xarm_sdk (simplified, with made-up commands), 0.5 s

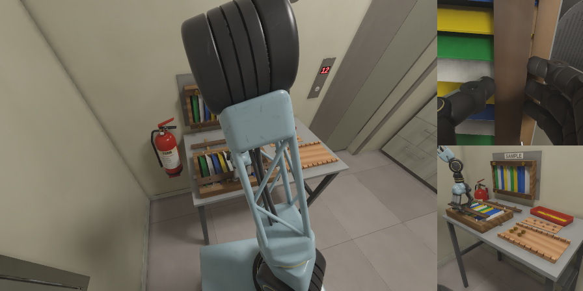R 512 18 97, 1 0 -100, -99 -12 -1, 33, tips 0 -29 176, 30 27 178, 0 27 178, -30 28 178. Base. Camera 21 191 795, 71 -10 -70, -15 -99 0
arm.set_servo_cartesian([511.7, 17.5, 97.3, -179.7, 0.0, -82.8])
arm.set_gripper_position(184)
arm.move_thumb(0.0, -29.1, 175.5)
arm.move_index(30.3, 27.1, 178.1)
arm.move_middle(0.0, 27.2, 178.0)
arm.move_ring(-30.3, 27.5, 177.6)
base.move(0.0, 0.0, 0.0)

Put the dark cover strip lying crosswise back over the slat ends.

arm.set_servo_cartesian([505.3, 14.3, 97.0, -179.8, -0.4, -84.4])
arm.set_gripper_position(103)
arm.move_thumb(0.0, -11.8, 170.0)
arm.move_index(30.3, 17.7, 175.5)
arm.move_middle(0.0, 18.0, 175.7)
arm.move_ring(-30.3, 19.3, 175.5)
